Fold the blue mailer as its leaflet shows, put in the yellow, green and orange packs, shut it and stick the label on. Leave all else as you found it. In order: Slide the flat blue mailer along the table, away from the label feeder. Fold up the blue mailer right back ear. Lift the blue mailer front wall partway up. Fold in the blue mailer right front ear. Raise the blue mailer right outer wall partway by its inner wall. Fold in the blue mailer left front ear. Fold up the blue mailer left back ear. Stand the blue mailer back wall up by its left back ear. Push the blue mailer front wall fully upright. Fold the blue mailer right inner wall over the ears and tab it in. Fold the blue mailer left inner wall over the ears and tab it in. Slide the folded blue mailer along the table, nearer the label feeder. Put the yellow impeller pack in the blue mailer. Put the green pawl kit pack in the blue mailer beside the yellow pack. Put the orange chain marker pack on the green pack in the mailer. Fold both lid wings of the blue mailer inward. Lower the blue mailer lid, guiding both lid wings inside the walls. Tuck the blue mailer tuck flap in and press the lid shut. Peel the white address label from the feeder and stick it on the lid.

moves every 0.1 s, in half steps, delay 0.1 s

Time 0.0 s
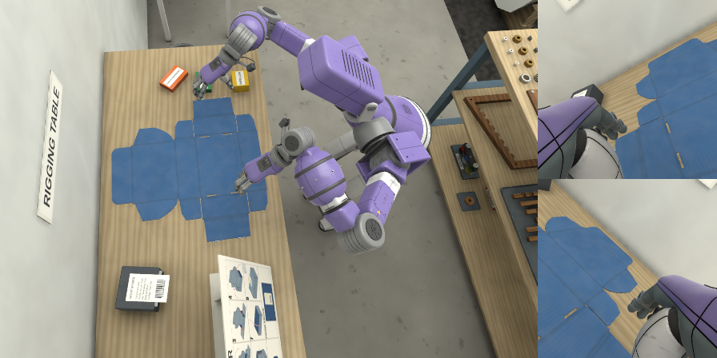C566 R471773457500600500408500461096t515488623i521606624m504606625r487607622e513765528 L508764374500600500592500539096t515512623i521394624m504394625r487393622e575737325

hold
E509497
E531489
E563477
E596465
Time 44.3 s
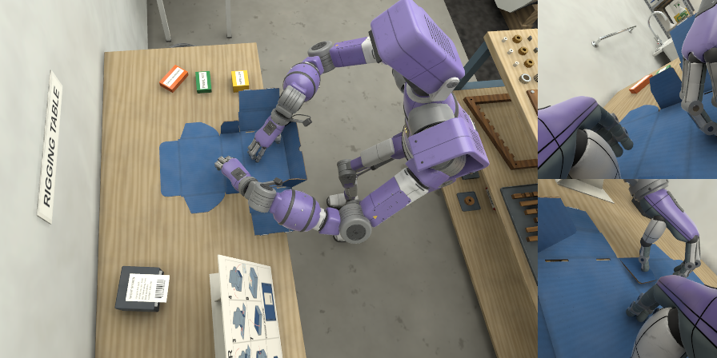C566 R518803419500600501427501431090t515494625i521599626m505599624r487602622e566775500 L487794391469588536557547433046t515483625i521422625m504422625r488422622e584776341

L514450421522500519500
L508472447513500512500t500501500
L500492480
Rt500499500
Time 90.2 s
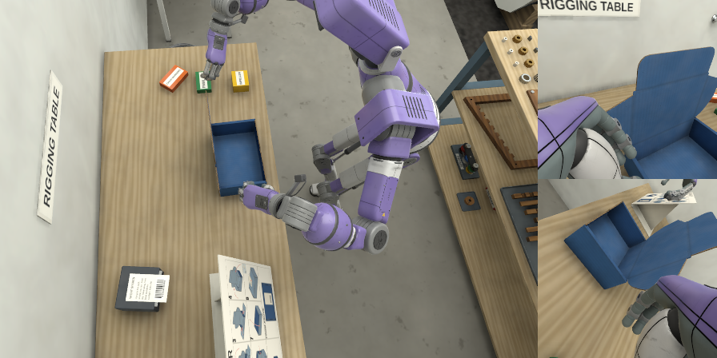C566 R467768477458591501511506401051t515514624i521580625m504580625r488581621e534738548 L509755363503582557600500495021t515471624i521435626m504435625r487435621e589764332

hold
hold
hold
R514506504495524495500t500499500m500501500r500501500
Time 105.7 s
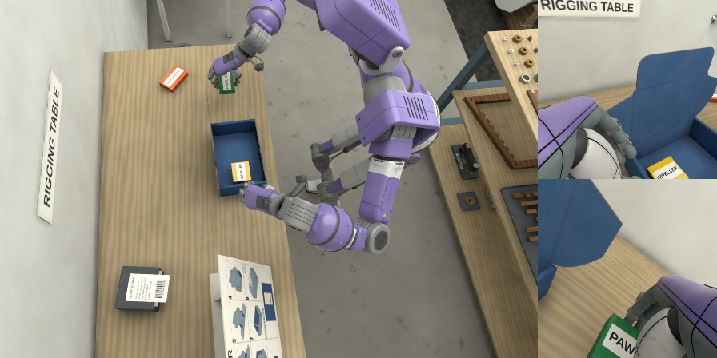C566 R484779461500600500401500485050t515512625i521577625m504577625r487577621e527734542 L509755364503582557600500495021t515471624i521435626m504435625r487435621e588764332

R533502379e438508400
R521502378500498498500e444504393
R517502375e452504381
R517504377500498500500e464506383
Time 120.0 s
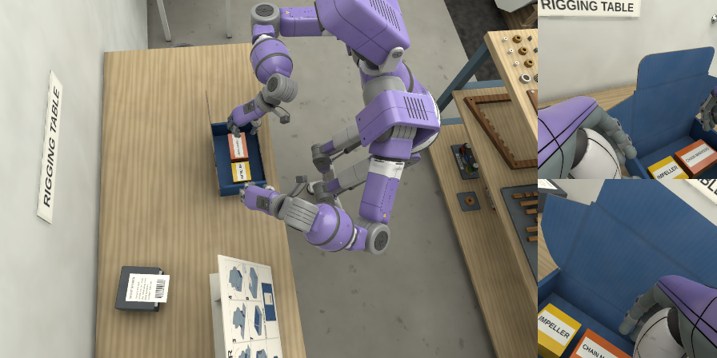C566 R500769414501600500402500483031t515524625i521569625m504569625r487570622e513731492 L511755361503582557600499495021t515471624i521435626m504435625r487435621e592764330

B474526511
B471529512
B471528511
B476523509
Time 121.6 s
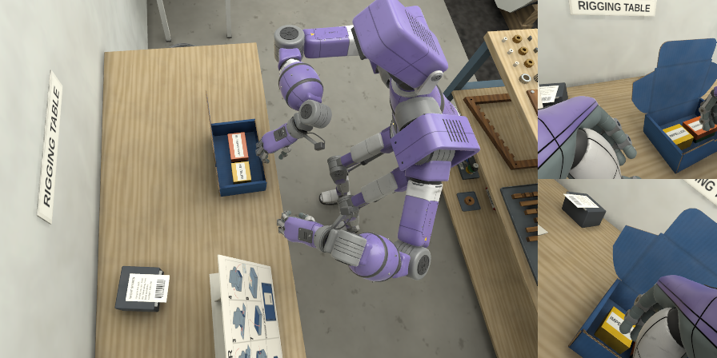C566 R521769394500600500402500478031t515524625i521570625m504570626r487570622e530735473 L535755342500582558600500500021t515471624i521435626m504435625r487435621e616765315

Re513570484
Re518568481
Re520566477
Re520552479
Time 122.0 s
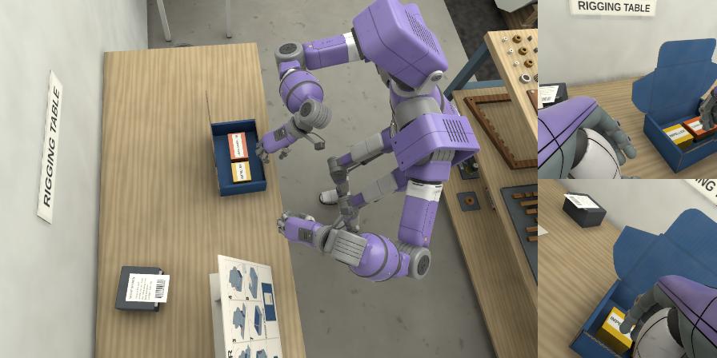C566 R521768394500600500402500478031t515524625i521570625m504570626r487570622e534749469 L535755342500582557600500500021t515471624i521435626m504435625r487435621e616764315

hold
hold
hold
hold
R477488549484500497500t500503500i500499501m500497500r500497500e490486579 L475496518506494501500
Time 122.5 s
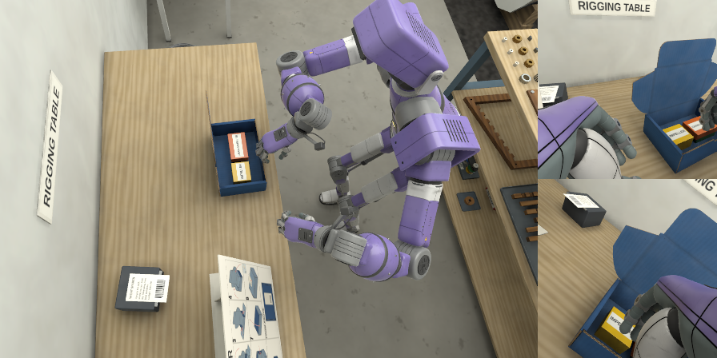C566 R521769394500600500402500478031t515524625i521570625m504570626r487570622e535753467 L535755342500582557600500500021t515471624i521435626m504435625r487435621e616764315

R456476600467502494500t500505500i500496501m500494500r500495500e493480655 L447494533510490502500
R448470625461504491500i500496500e516496673 L436492544510488502500
R449470619461502491500t500504499m500498499e541514658 L438492542512488500500
R449470617461502493500t500508498i500495499m500498499e562522645 L437492536512488502500
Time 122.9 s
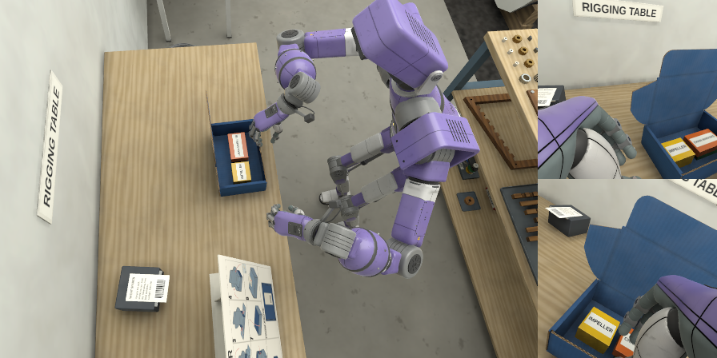C566 R512764414505597477402500480022t516528625i521566626m504565626r487566621e538752502 L524754350495578563600500507021t515471624i521435626m504435625r487435621e606766318

R451474615463502493500t499500500i500499500m500500499e572522624 L437492534510488502500
R449474619463504493500m500500501 L434494531510490502500
R447474617463504491500 L430496526508492501500
R442474612463502491500 L428496516506494501500
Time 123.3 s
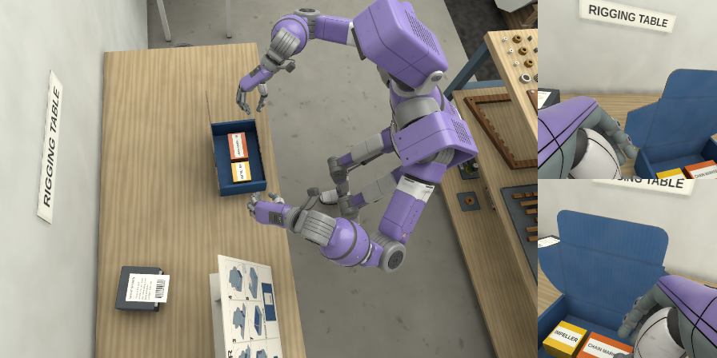C566 R501757438509586450402499481020t515529624i521564625m504565625r487565621e554754527 L509752357490572568599500515021t515471624i521435626m504435625r487435621e594766323

R432478598465502494500 L428498508
R410482561472502495500 L425500501
R389490521484502497500 L425500499500498500500
R379496485494502499500 L423502497
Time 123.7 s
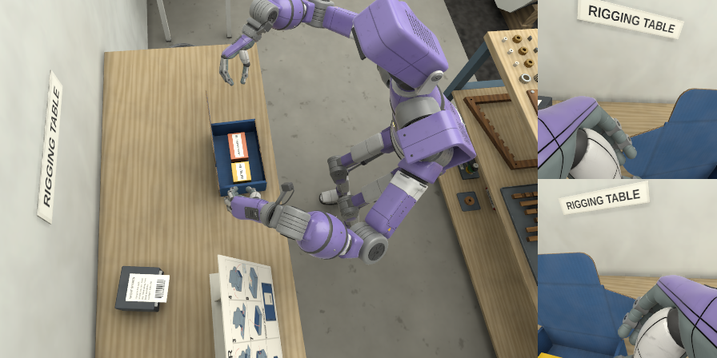C566 R481752455512571431402500483021t515529624i521565625m504565626r487565621e555754527 L491752359489571570599499516021t515471624i521435626m504435625r487435621e581762328

R388500466 L429502498
R434502472 L458500499
R480502488 L488498498
L502498500
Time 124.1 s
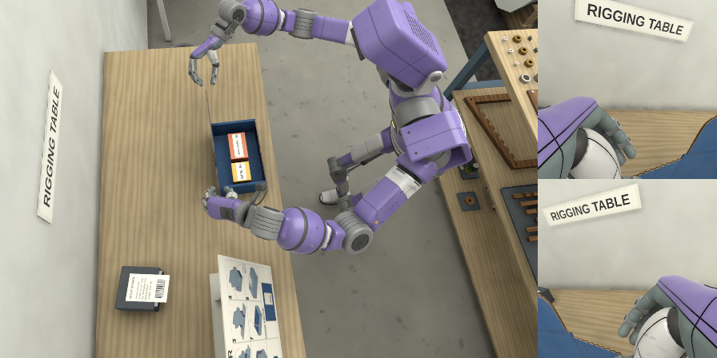C566 R465752451512571430401500483021t515529624i521565625m504565626r487565621e545752516 L481752358489571570599499517021t515471624i521435626m504435625r487435621e574758332

R503498496500500500500
hold
hold
R500500498
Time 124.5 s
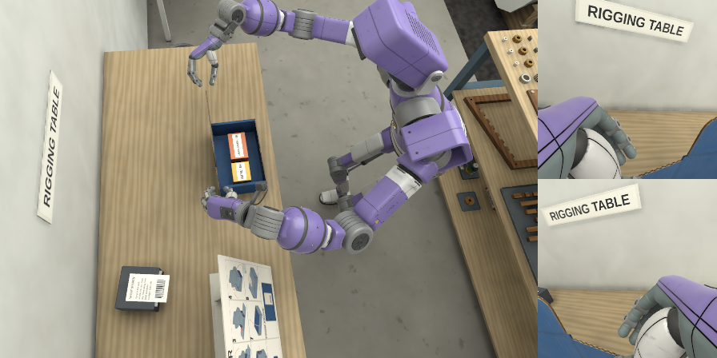C566 R465752451512571430401500483021t515529624i521565625m504565626r487565621e545752515 L481752358488571569599500517021t515471624i521435626m504435625r487435621e574758332

hold
R500512488t500505500i500495500m500494499r500495500 L498512510t500496500i500506500m500505500r500505500
R504532466 L493534529
R506544456t500505500i500495500m500494500r500495500 L491544541500502500500i500506499r500505500
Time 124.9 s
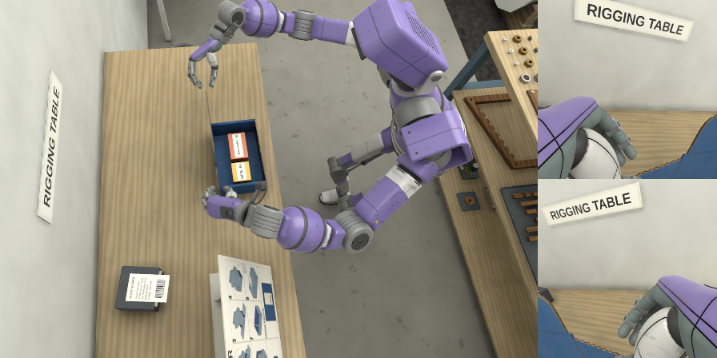C566 R466756446512571430401500483012t515533624i521560625m504560625r487561622e545754514 L480757362489571569599499517013t515468624i521440626m504439625r487439621e575760333

R505540460t500505500i500495500m500495500r500495500 L493538537t500496500i500507499m500505500r500505500
R505528472t500504500i500495500m500495500r500495500 L496526526i500506500m500505500r500505500
R504510489t500505500i500495500m500495500r500495500 L498512512t500497500r500505500
R502502498t500505500i500494500m500495500r500495500 Lt500496500i500505500m500505500r500505500
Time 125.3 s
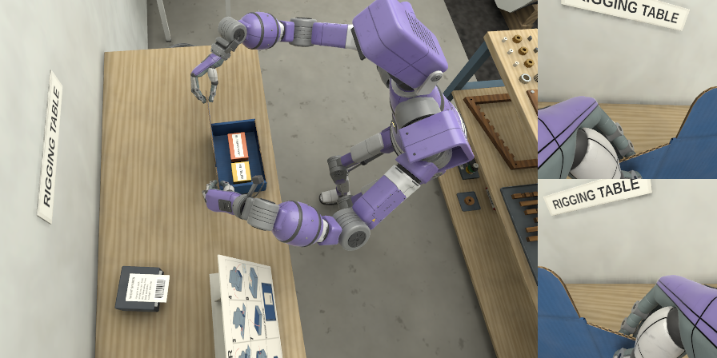C566 R467761441512571430401500483003t515537624i521556626m504555625r487556622e546758512 L480761367489571570599500516005t515465624i521446626m504444625r487444622e575764336

Rt500505500i500495500m500495500r500495500 Lt500496500m500505500r500505500
Rt500505498i499497499m500498499r500494500 Lt500496500m500505500
Rt502518493i499491496m500496497 Lt500494498i500504498m500500499r500505500
Rt504529485i498486492m501493495r501496498 Lt502482492i499511495m500503497
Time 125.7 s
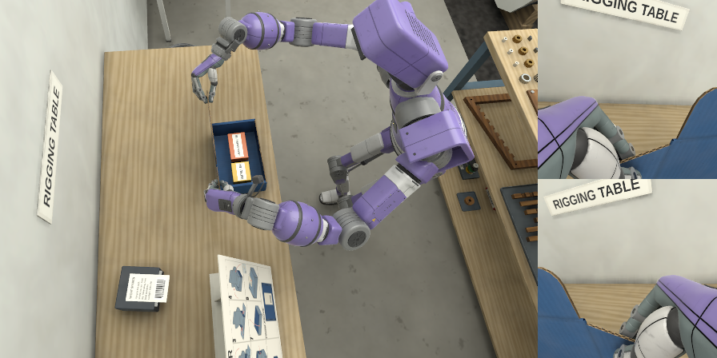C566 R467761441512571430401500483000t515539624i521552625m504552625r487551622e546758512 L480761367489571570599500516000t515463624i521448626m504447625r487449622e575764336

Rt504532484i499484492m501492496r501494497 Lt503471486i498517492m500506496r501505498
R498500502500502500500i499483492m501491496 Lt504470485i498518491m500507496r501506497
Ri502482492r501496498 Lt503471486i497519491
Rr501496498 Li496519491
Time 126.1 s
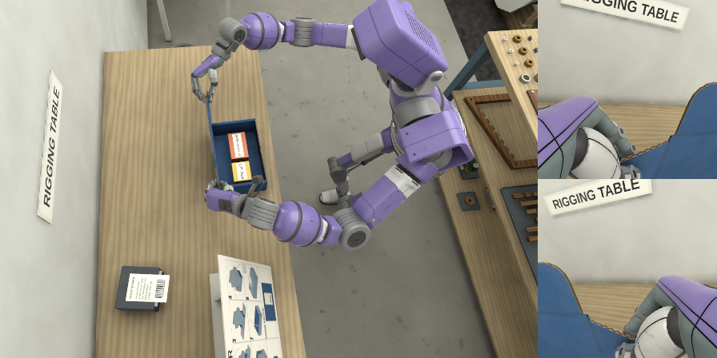C566 R467761441512571430401500483000t516540624i520553625m505552625r487550622e546758512 L480761367489571569599500516000t516461624i522448625m504449624r487450622e575764336

R500500502
hold
hold
R508500503501522496500 L510500502503478496500
R518500503500544490500 L520500503503454492500
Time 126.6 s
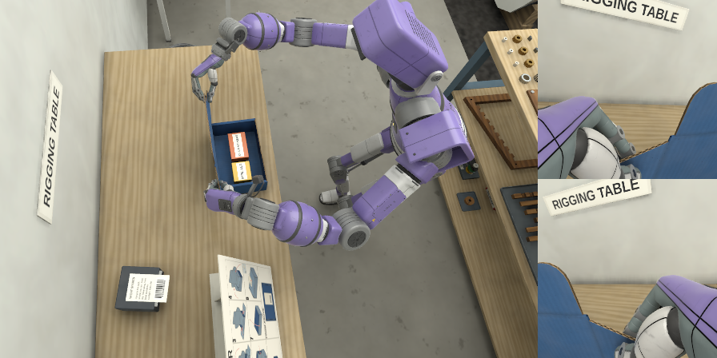C566 R467761441505571429400502495000t515540624i517552625m505552625r487551622e547758513 L480761367482570569596498528000t516461624i522449625m504449624r487450622e576765336

R524500502500552490500 L523498508504448490500
R522502500498552489500 L521498510504448490500
R519502497496552489500e505508497 L519500509505446493500
R519502493496552489500t503531485i502483492e497508485 L516500511507446493500t503470485m501505497r502507497
